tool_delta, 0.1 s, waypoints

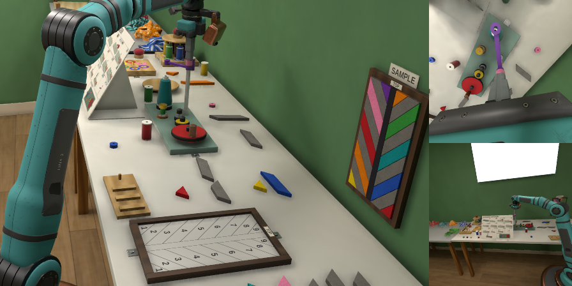R -44 461 1715, 0 100 2, 46 -2 89, 0. Base. Camera 690, 3 41 91, 100 -8 0

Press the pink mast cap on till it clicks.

R500500522502499499500 B500499500
